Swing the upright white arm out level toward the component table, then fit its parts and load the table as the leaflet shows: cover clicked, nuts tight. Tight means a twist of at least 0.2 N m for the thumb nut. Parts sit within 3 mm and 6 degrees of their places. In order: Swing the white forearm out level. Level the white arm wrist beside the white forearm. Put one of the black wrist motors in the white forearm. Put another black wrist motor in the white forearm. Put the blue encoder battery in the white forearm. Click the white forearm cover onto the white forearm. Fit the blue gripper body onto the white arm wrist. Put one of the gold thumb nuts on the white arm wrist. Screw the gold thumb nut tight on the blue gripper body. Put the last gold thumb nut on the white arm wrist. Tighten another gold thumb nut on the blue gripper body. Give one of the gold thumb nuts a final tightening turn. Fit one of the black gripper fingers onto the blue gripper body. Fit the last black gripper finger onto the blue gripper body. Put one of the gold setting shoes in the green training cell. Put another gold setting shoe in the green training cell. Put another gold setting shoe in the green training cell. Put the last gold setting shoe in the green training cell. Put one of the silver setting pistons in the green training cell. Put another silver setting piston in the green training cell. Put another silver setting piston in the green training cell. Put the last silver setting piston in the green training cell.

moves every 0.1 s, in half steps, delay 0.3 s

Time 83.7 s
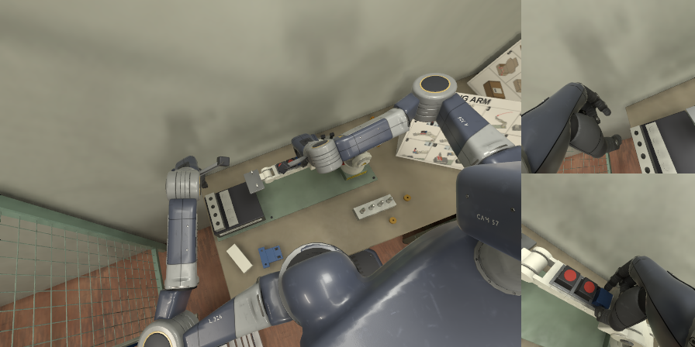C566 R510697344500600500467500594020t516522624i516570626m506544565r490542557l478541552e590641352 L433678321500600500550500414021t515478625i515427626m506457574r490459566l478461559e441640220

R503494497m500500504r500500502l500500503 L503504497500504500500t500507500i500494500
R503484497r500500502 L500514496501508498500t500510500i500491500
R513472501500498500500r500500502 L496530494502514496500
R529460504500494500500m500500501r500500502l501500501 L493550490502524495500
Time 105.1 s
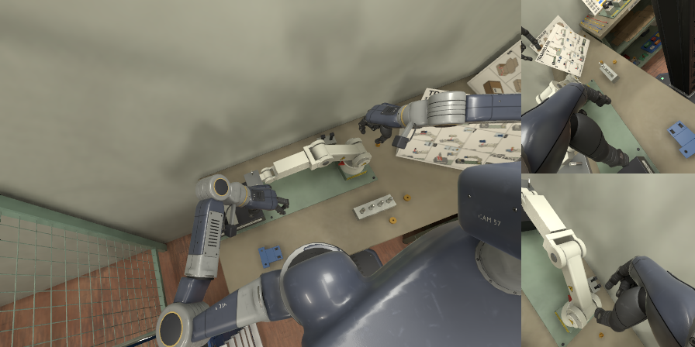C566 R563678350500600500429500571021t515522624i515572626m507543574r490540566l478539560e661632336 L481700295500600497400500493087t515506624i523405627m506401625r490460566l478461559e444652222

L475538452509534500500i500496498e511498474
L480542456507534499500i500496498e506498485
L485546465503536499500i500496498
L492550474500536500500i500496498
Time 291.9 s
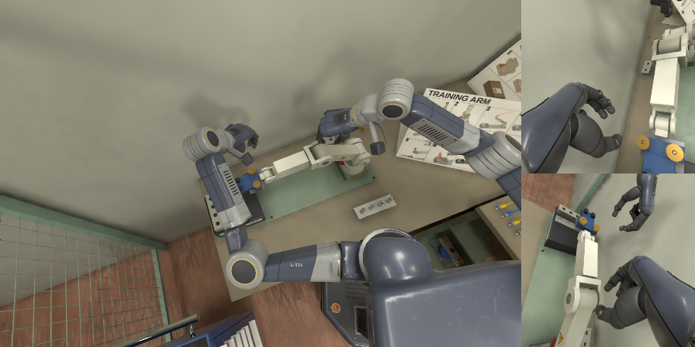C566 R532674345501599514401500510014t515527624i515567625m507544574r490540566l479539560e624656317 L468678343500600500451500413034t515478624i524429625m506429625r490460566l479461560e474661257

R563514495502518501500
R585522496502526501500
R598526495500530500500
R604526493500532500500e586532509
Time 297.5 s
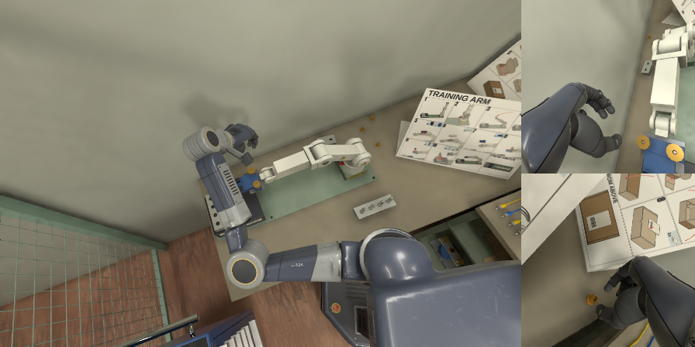C566 R753757355523597489543500590013t515528624i515566625m507544574r490540566l479539560e712700261 L468678343500600500451500413034t515478624i524429625m506429625r490460566l479461560e474661257

R503524497
R502526496
R501522498
R501516498
R499508497
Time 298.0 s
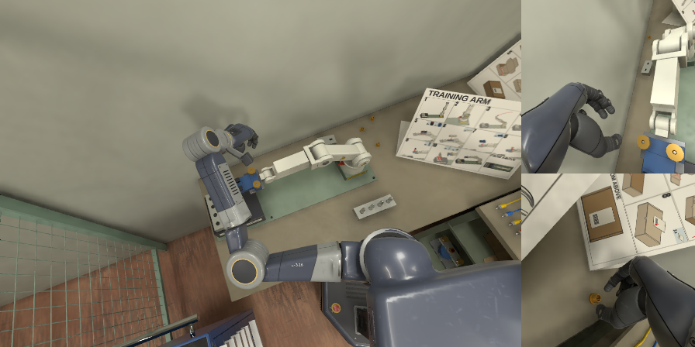C566 R754761355523597489543500590013t515528624i515566625m507544574r490540566l479539560e710701262 L468678343500600500451500413034t515478624i524429625m506429625r490460566l479461560e474661257

hold
hold
Rt500504500i500497500
Rt500505500i500496500
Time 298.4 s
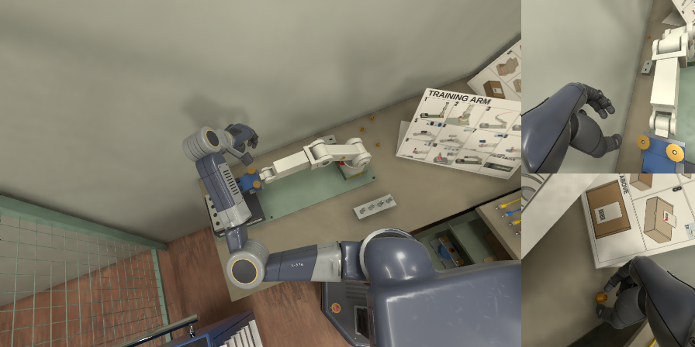C566 R754764355523597489543500591013t515528624i515566625m507544574r490540566l479539560e710702262 L468678344500600500451500413034t515478624i524429625m506429625r490460566l479461560e474661257

Rt500505500i500496500
Rt500505500i500496500
Rt500504500i500495500
Rt500502500
Rt500503499i501496499
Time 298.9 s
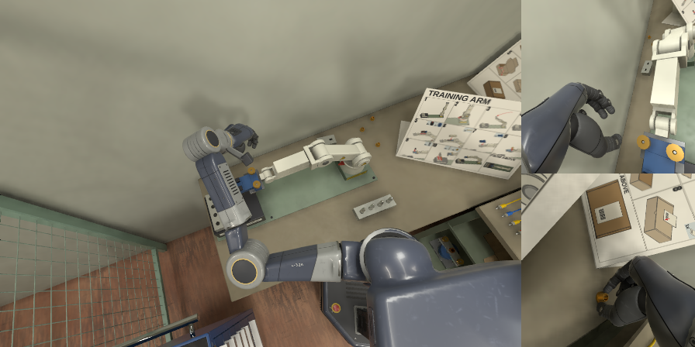C566 R754764355523597489543500590006t515533624i516562625m507544574r490540566l479539560e710702262 L468678343500600500451500413034t515478624i524429625m506429625r490460566l479461560e474661257

Rt500508497i501493497m500499498r500500498l500500498
Rt501512496i502490496m500500497r500500497l501500497
Rm500500497r500500497
Ri502490497m500500497r500500497l501501497
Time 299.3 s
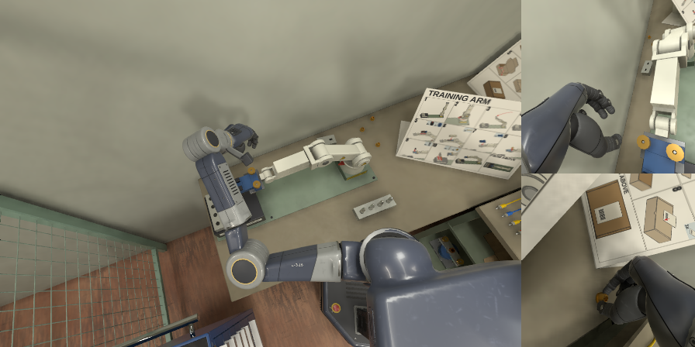C566 R754764355523597489543500590004t515533625i515560626m507544574r490540566l479539560e710702262 L468678343500600500451500413034t515478624i524429625m506429625r490460566l479461560e474661257

Rm500500497r500500497
Ri501490497m500500497r500500497l500500498
R501496498m500500497r500500497l500500498
R499488497500498500500
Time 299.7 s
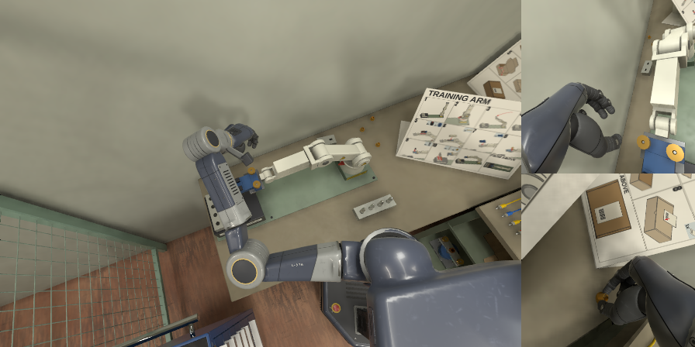C566 R754764355523597489543500590002t515535624i516560625m507544570r490540562l479540556e710702262 L468678343500600500451500413034t515478624i524429625m506429625r490460566l479461560e474661257

R493474495500496500500m500500497r500501498l500501498e509492489
R482450492501492498500e514490478
R469426486499488497500e515490467
R461412480499484497500t502511497m500501498r499501498l500501499e514488463
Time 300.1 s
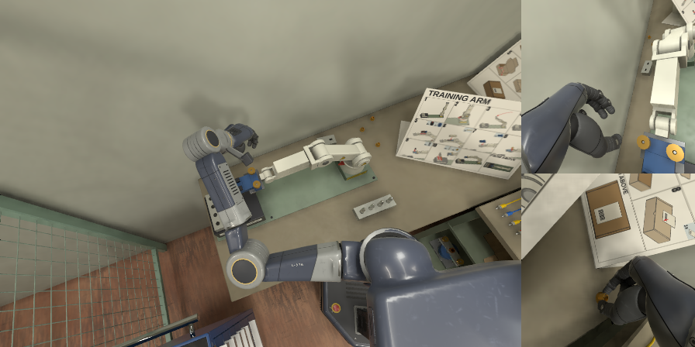C566 R753762355523597489542500591002t515535624i516560625m507544566r491540559l479540553e711701261 L468678344500600500451500413034t515478624i524429625m506429625r490460566l479461560e474661257

R453406477499482497500e515484465
R449406477498482499500e517480471
R445408480498482499500r500502499l500501499
R439412490498482499500
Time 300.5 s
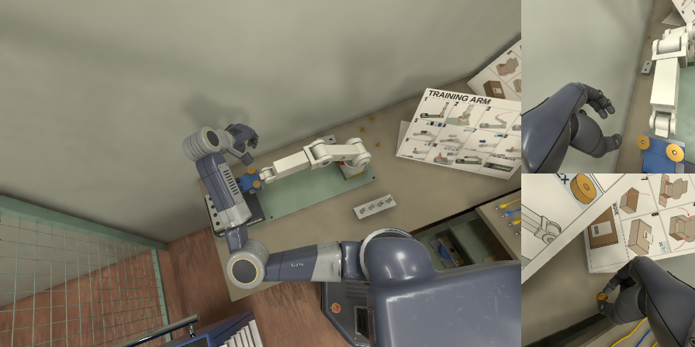C566 R748749353526596491534499594002t515535624i516560625m507544564r490541557l479541552e713700255 L468678343500600500451500413034t515478624i524429625m506429625r490460566l479461560e474661257

R431416498498482499500
R422426507498482499500e516472518
R417436514499484502500e516470529
R413454525499484502500
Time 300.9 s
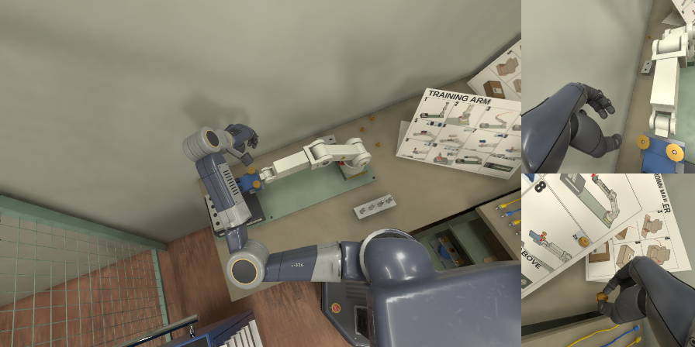C566 R734726349529596495520499598002t515535624i516560625m507545563r490543556l478542551e717694250 L468678343500600500451500413034t515478624i524429625m506429625r490460566l479461560e474661257

R407470533500482500500
R404486539499480502500
R404500539500478504500e492494553
R406512535500472504500e490498543
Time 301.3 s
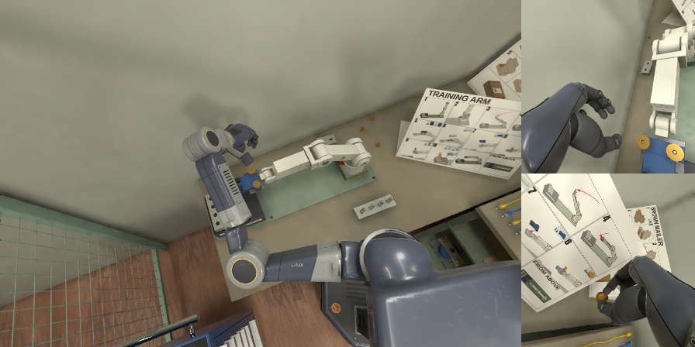C566 R715715353530595498507500600002t515535624i516560625m507545563r490543556l478542551e719690259 L468678343500600500451500413034t515478624i524429625m506429625r490460566l479461560e474661257

R415518530500470504500e486504537
R436518522500476504500
R459512513501484503500
R481506505
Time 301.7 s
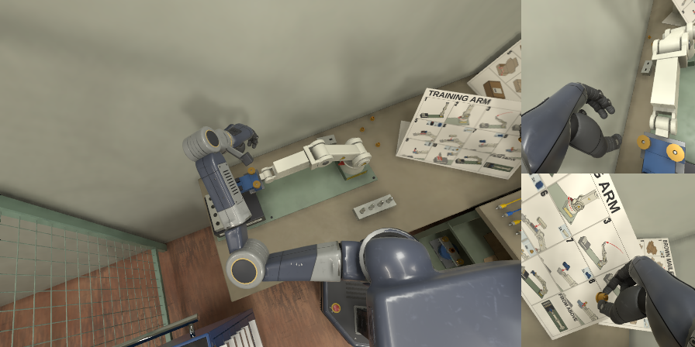C566 R697715361528596502491500600002t515535624i516560625m507545563r490543556l478542551e717689267 L468678344500600500451500413034t515478624i524429625m506429625r490460566l479461560e474661257

hold
hold
R503498497
hold
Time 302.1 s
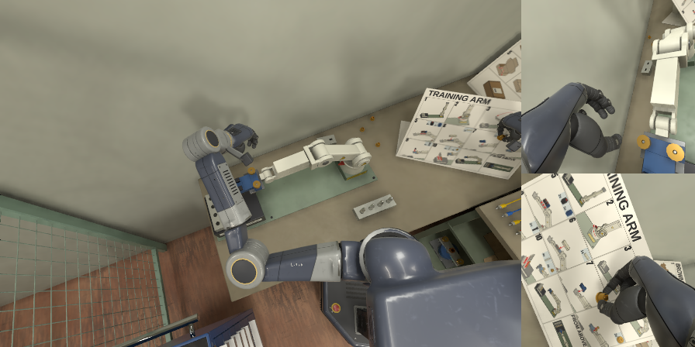C566 R686718365526596506478500598002t515535624i516560625m507545563r490543556l478542551e715691271 L468678344501600500451500413034t515478624i524429625m506429625r490460566l479461560e474661257

hold
hold
R503498497
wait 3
B501503503
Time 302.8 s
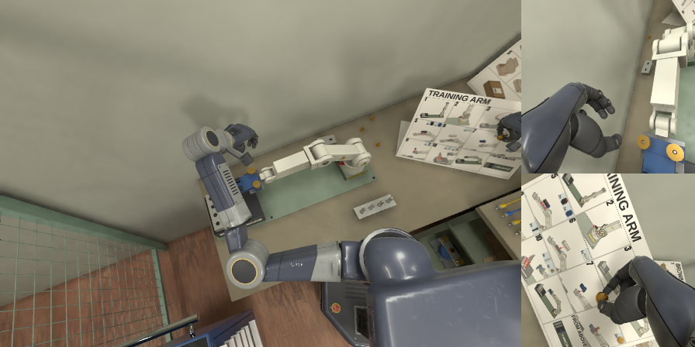C566 R687718365526596506478500598002t515535624i516560625m507545563r490543556l478542551e715691271 L468678344501600500451500413034t515478624i524429625m506429625r490460566l479461560e474661257

B502511511
B503523523
B505534535
B507544545
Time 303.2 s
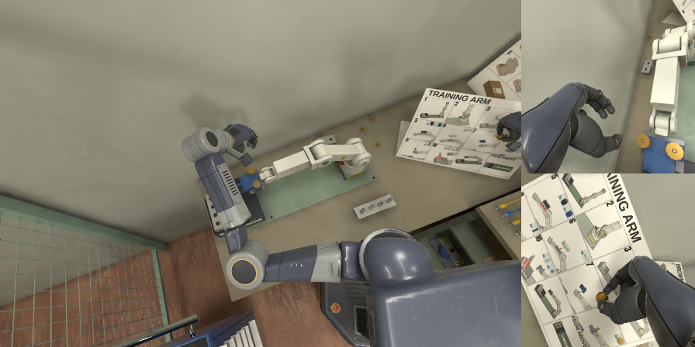C566 R684718366525597506477500597002t515535624i516560625m507545563r490543556l478542551e713691273 L466678342500600500452500412034t515478624i524429625m506429625r490460566l479461560e472661256

B507552552
B507557557
R500498496500500500500 B507559559
R502498495 B507558559
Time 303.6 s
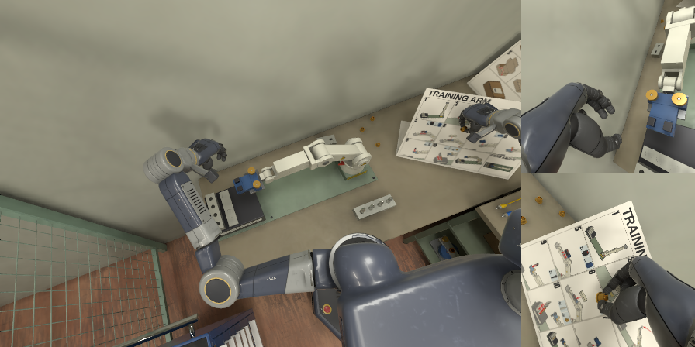C566 R653718378524597509467500594002t515535624i516560625m507545563r490543556l478542551e697691285 L439678330500600500462500408034t515478624i524429625m506429625r490460566l479461560e458661248

B507555556
B507549550
B506541541
B505532532
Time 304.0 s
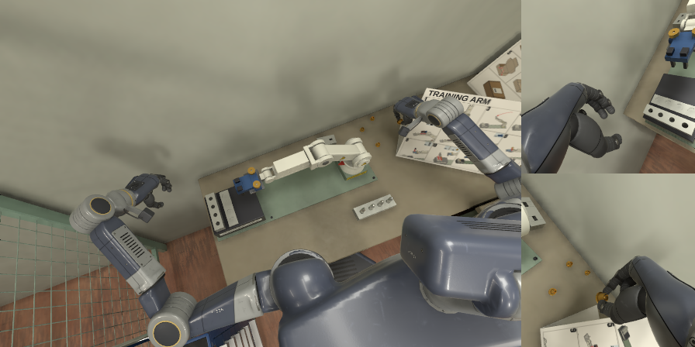C566 R601718389523597513451500587002t515535624i516560625m507545563r490543556l478542551e661691305 L398679304501600500479500402034t515478624i524429625m506429625r490460566l479461560e433661226

B503520520
B501508508
hold
hold
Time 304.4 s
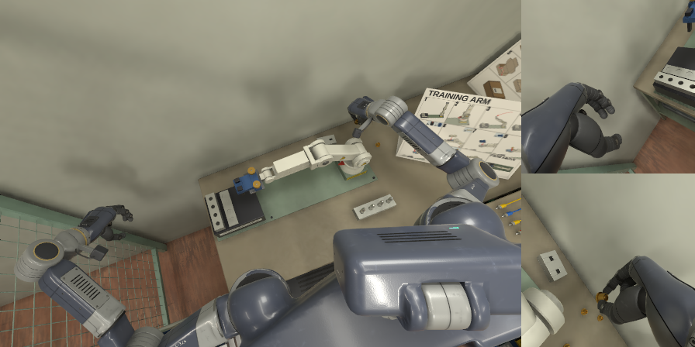C566 R564717391521596516440500580002t515535624i516560625m507545563r490543556l478542551e629691317 L373679283501600501491501400034t515478624i524429625m506429625r490460566l479461560e415661206

hold
hold
hold
hold
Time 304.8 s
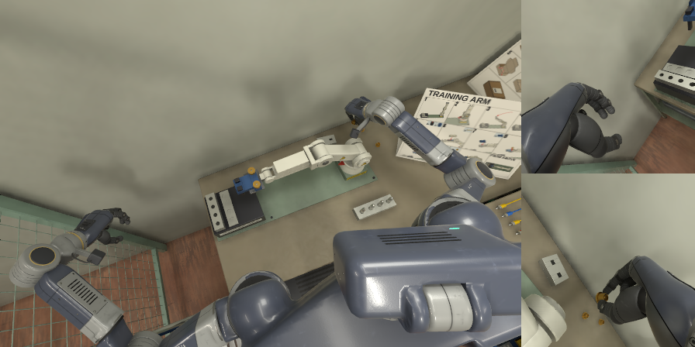C566 R565718392521597515440500580002t515535624i516560625m507545563r490543556l478542551e629691317 L375678283500600500491500400034t515478624i524429625m506429625r490460566l479461560e415661206

hold
hold
hold
R489492495
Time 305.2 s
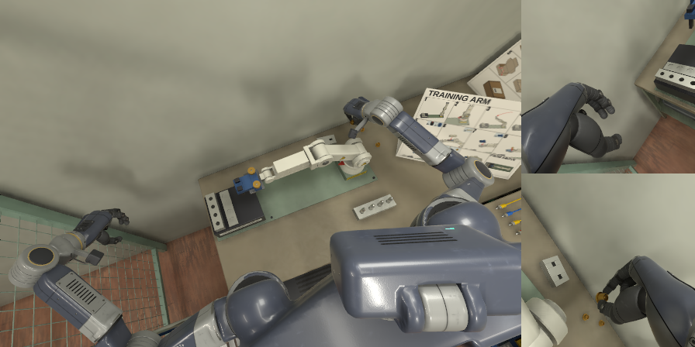C566 R564718391521597516440500580002t515535624i516560625m507545563r490543556l478542551e629691317 L374679283501600500491500400034t515478624i524429625m506429625r490460566l479461560e415661206

R471484492
R446474485
R426466480500502500500
R412460476e446472557
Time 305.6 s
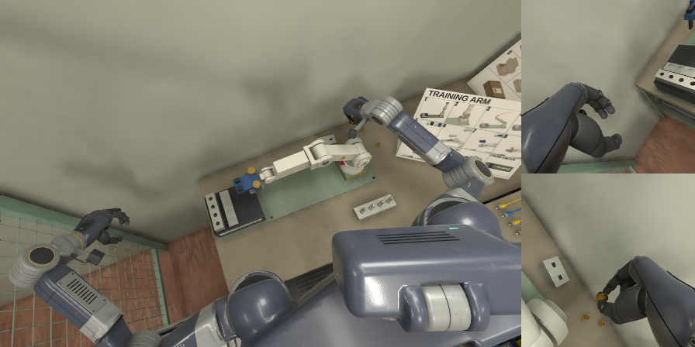C566 R561716391521597516440500580002t515535624i516560625m507545563r490543556l478542551e628690319 L374678283500600500491500400034t515478624i524429625m506429625r490460566l479461560e415661206

R406458476500502500500e438464560
R406456476e431466557
R406458476500502500500e422466553
R406460471e418466547
